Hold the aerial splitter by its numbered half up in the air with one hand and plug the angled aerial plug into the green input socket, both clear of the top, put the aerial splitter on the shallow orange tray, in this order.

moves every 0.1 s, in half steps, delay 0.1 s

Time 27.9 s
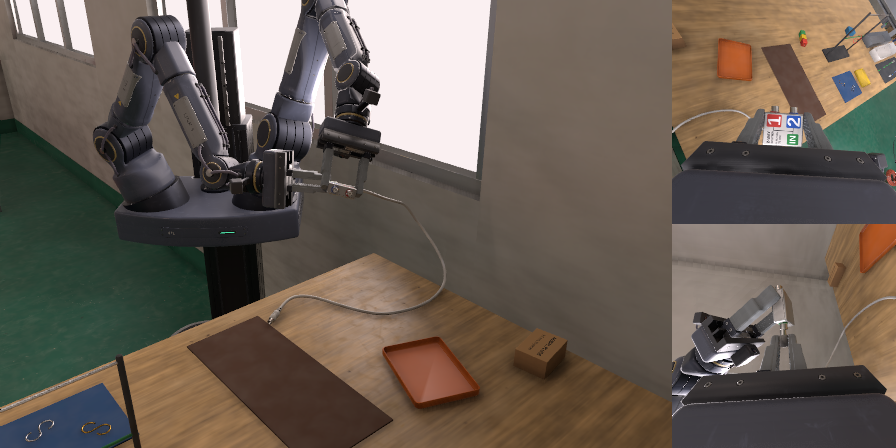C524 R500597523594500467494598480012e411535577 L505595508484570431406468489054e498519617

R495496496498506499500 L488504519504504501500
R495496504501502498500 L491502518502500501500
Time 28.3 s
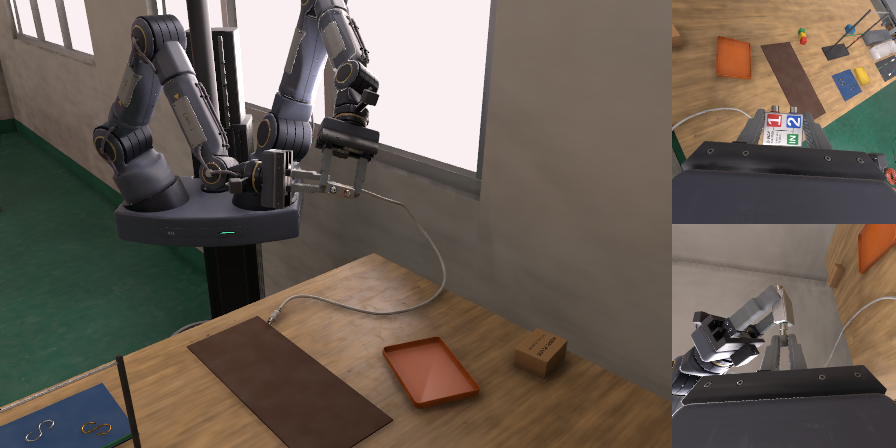C524 R499597524594500467493598480012e411535578 L504596509484570431406467489054e497519618

R498498509 L497500508502500501500
R498498506
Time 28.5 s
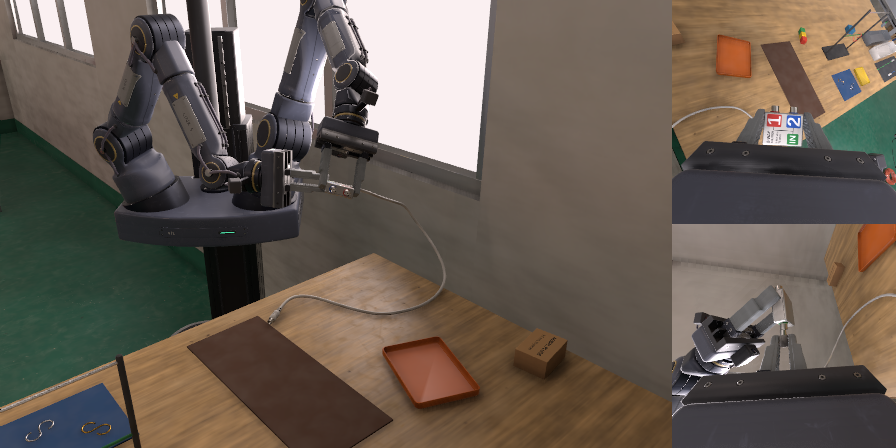C524 R498597525594499466494598481012e411534578 L504596510483571431406467489054e497519618

hold
hold
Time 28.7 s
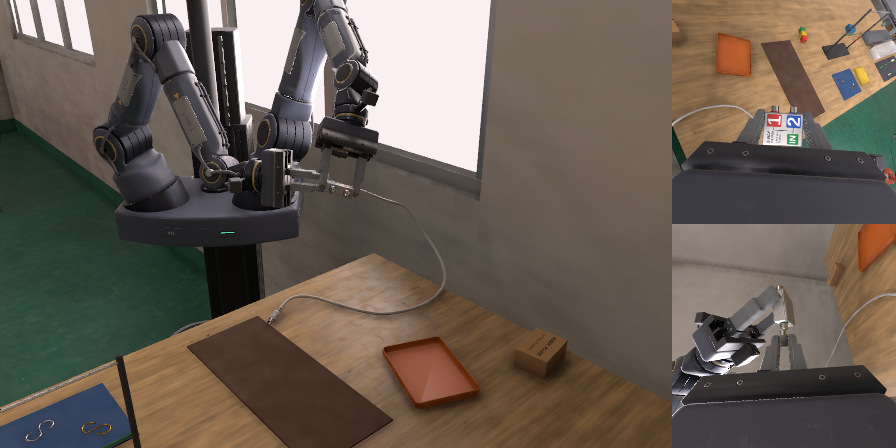C524 R499597525594499466494598481012e411534578 L504596510483571431406467488054e497519618

hold
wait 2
R496500505497496498500
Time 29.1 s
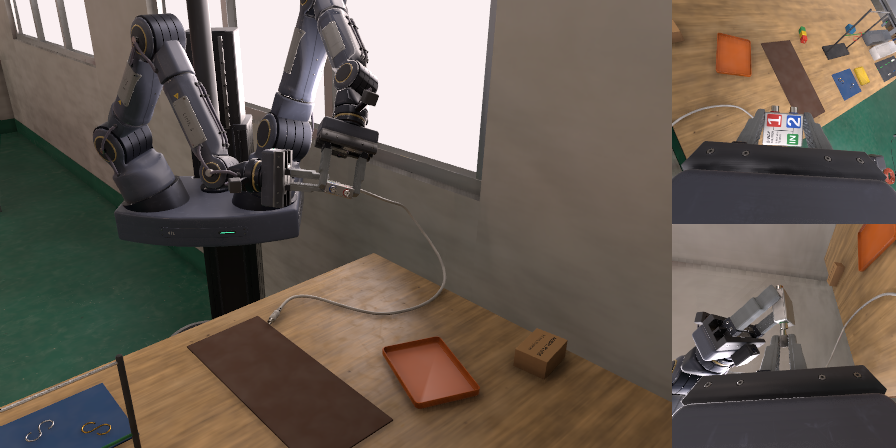C524 R499597526594499466494598481012e411534578 L504596510483571431406467488054e497519618

R495500506495494496500
R496502505495496496500
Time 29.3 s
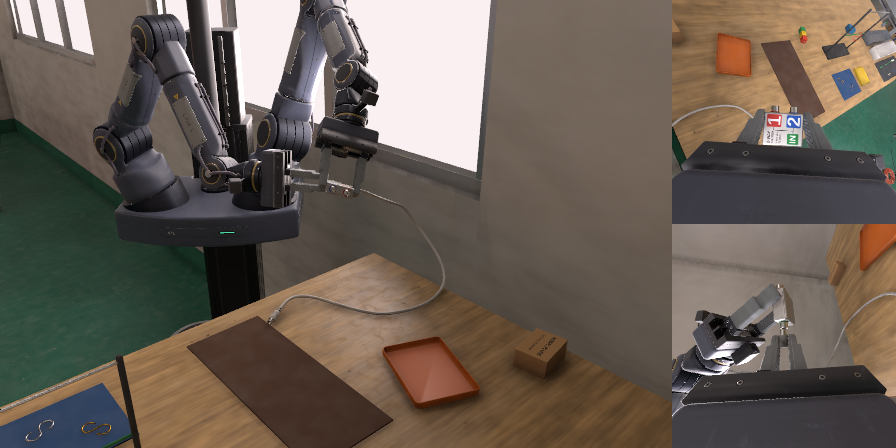C524 R498598526595498468495598479012e411535577 L504596510483571431406467488054e497519618

R498500503498496496500
hold
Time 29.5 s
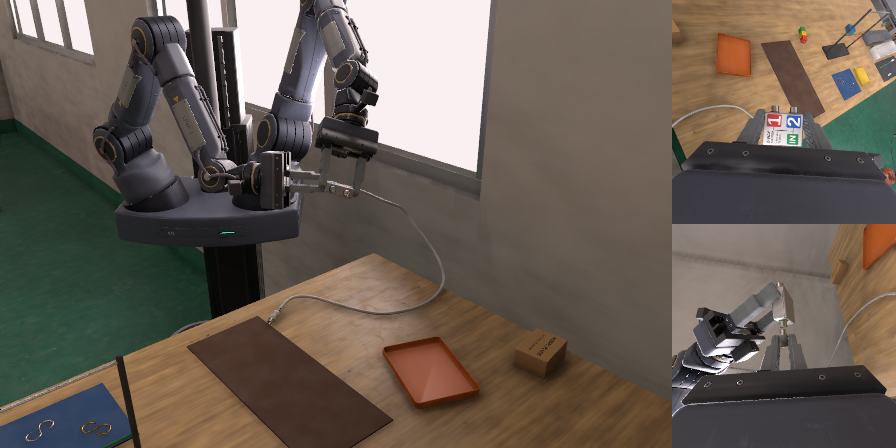C524 R498598526595497469496597478012e411535577 L504596510483571431406467488054e497519618

R498498499
R498496499498500499500
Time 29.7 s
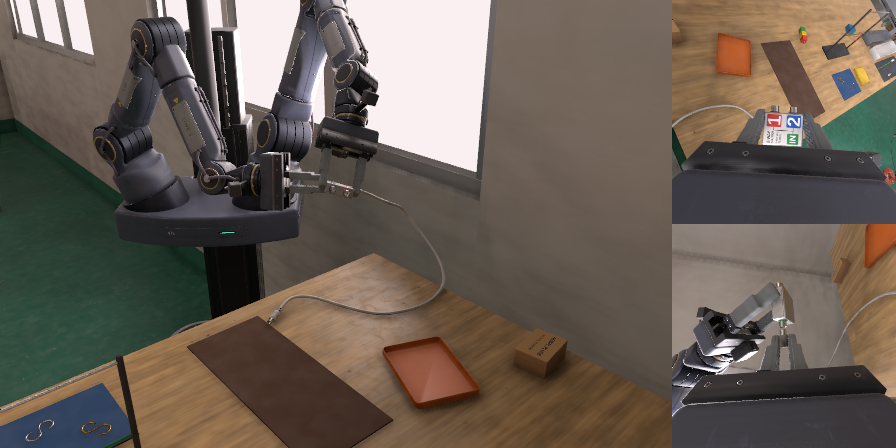C524 R498598526595496470497597478012e411536576 L504596510483571431406467488054e497519618

R500496497
R498498496
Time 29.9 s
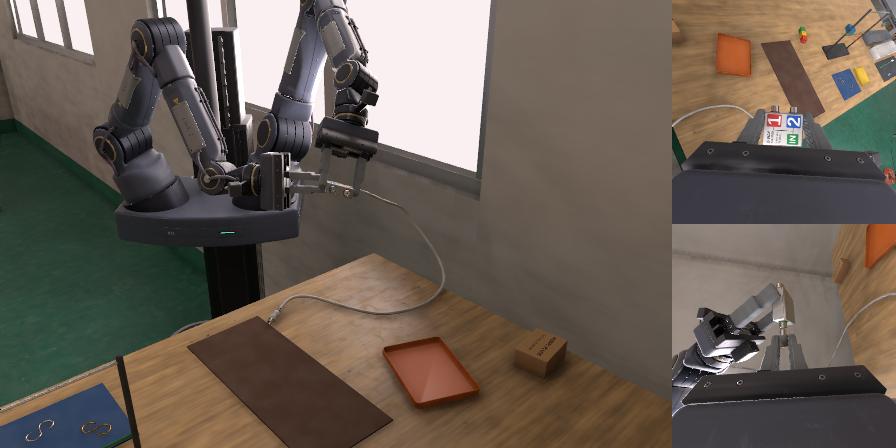C524 R498598526595496470497597477012e411536576 L504596510483571431406467488054e497519618

R498498496
R501496496 L498498503
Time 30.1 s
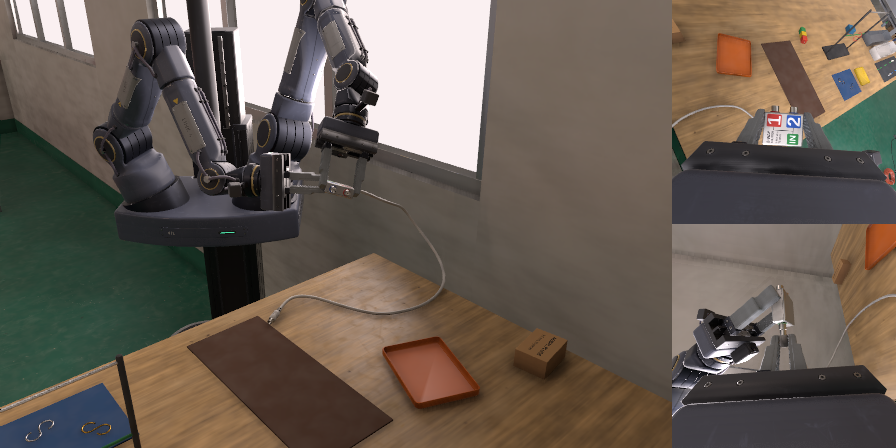C524 R498598525595496470497597477012e411536576 L504596510484571431406467488054e497519618

R502496494500502500500
R502496491 L496498505500502500500
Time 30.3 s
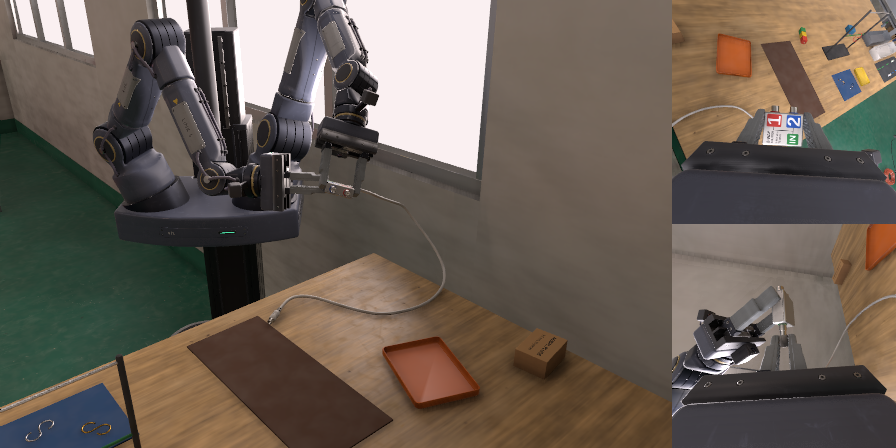C524 R499598525595496470497597477012e411536575 L504596510484571431406467488054e497519618

R502494487500504500500e508504503 L496498505503504500500
R503494482 L495498506
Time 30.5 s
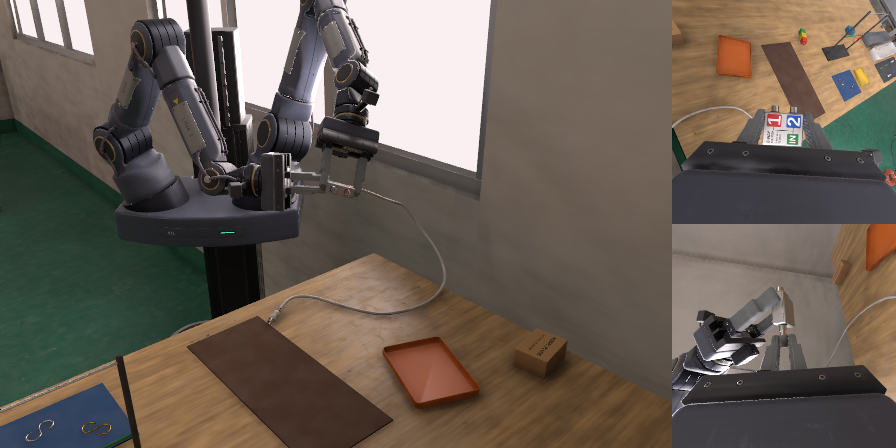C524 R499597524595496470497597477012e412537576 L504595509484570431406467489054e497519618

R504494478 L496498509504504501500
R502494477500504497500
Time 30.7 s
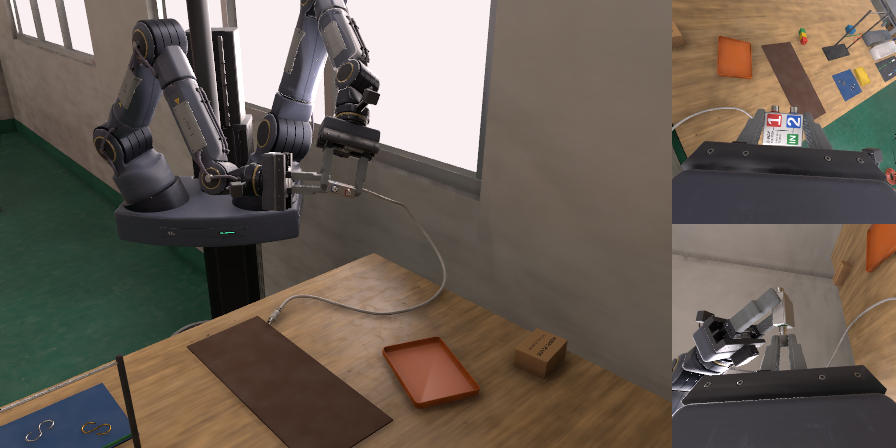C524 R500597523595496470497597477012e412537576 L505595509484571431406468489054e498519618

R502494474 L490500513506504502500
R502494477500506500500
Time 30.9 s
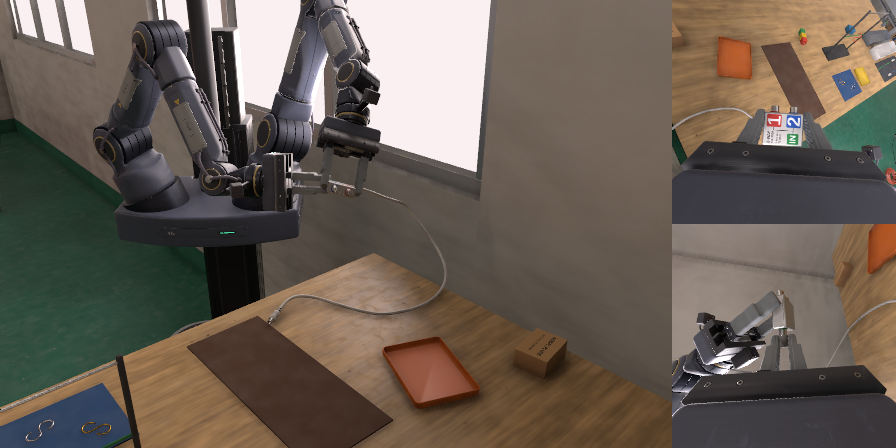C524 R500597522595495470498597477012e412537575 L505595509484571431406468489054e498519618

R501494478
hold
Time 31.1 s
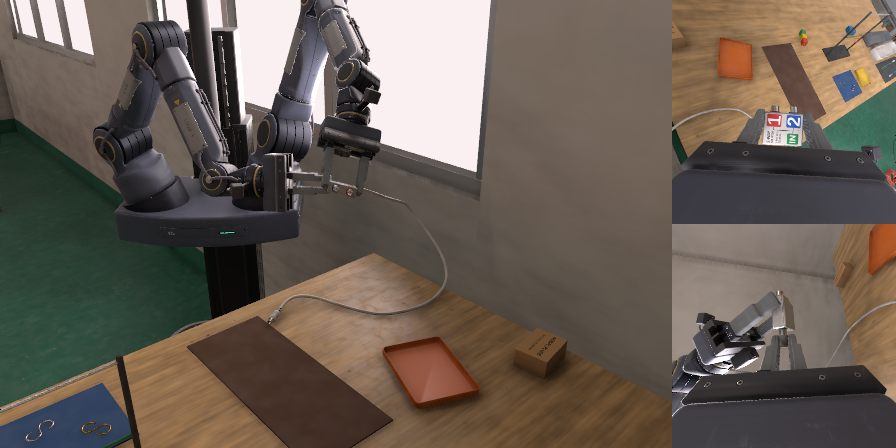C524 R500597522595495470498597477012e412537575 L505595508484571431406468489054e498519617

hold
R497498488 L487504518503504502500
R494498495500504500500 L487504518503502502500
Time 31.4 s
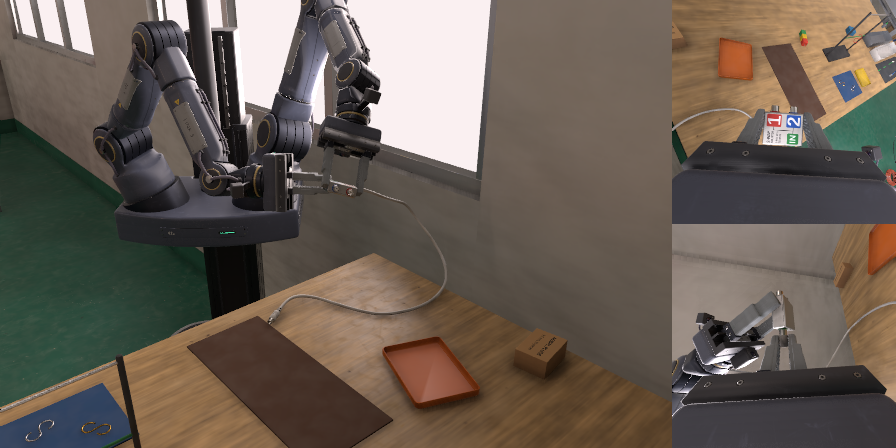C524 R500597522595495470498597477012e412537575 L505595508484571431406468489054e498519617

R494498501501502498500
R496498502 L492502511502500501500
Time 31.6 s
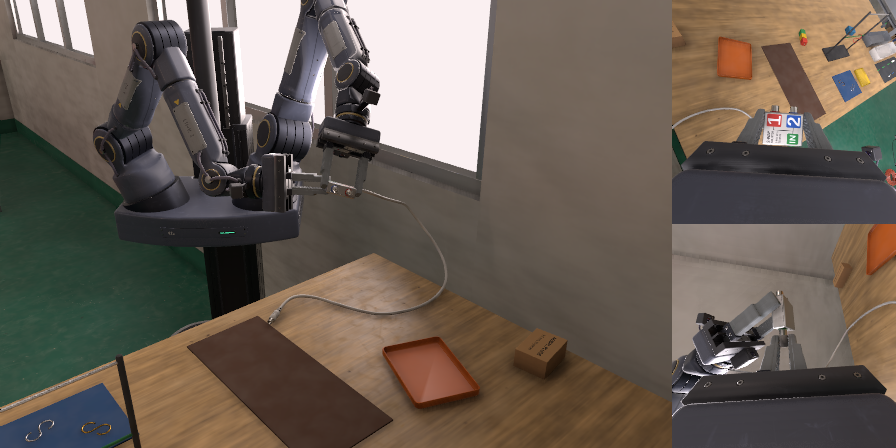C524 R499597522595495469497597477012e412537575 L505595509484570431406468489054e498519618

R497498500500502500500
hold
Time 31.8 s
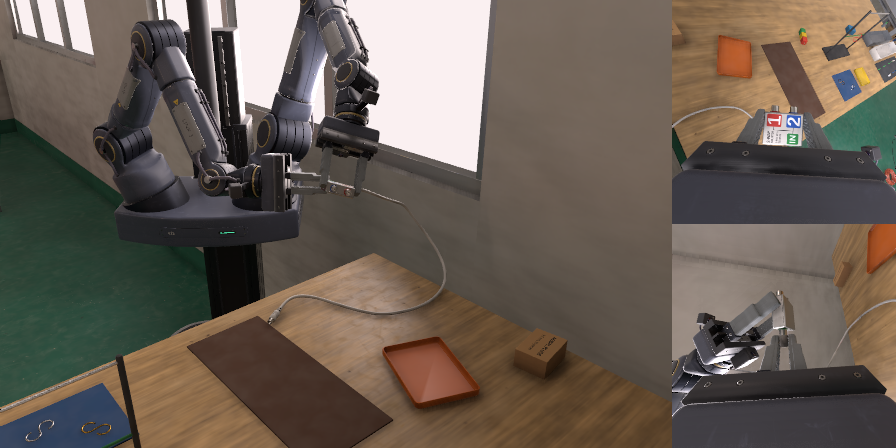C524 R499597523595495469498597477012e412537575 L504596509484571431406467488054e497519618

hold
hold
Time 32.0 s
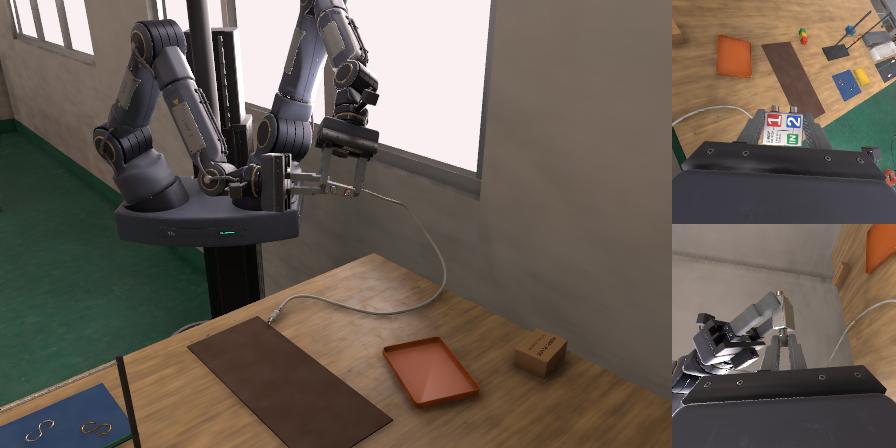C524 R499597523595496469497597477012e412537575 L504596510484571431406467488054e497519618

R499498502
R498498506500500500500
R496498509
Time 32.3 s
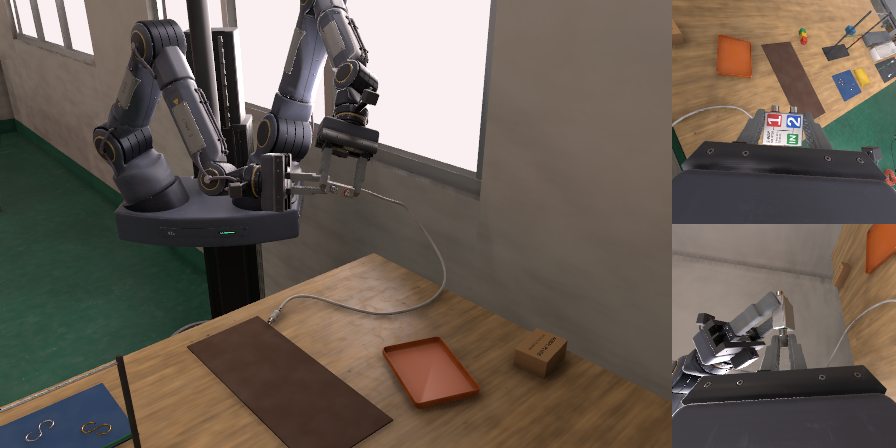C524 R499598523595496469497597477012e412537575 L504596510484571431406467488054e497519618

R496498512
hold
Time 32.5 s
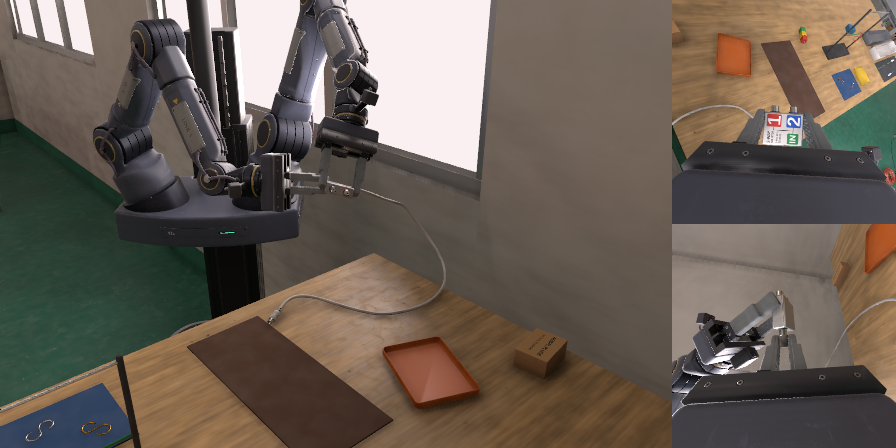C524 R499598523595496469497597477012e411536575 L504596510483571432406467488054e497519618

hold
hold
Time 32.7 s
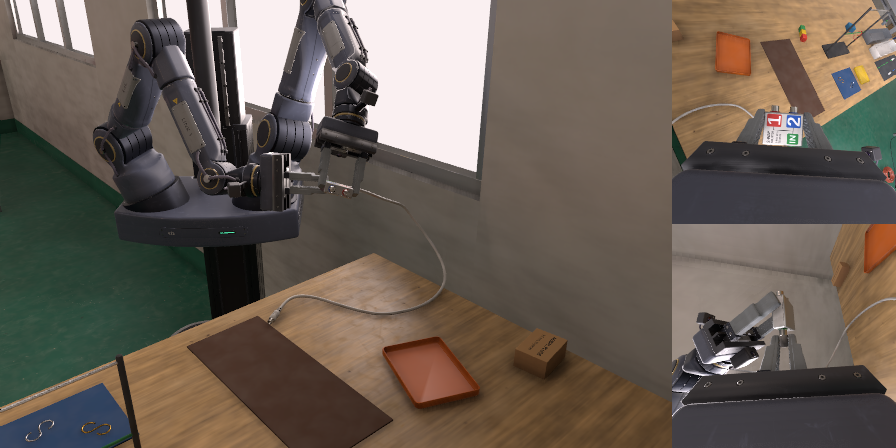C524 R498598524595496469497597477012e411536576 L504596510483571432406467489054e497519619

R499498504
R500496500500498500514
hold
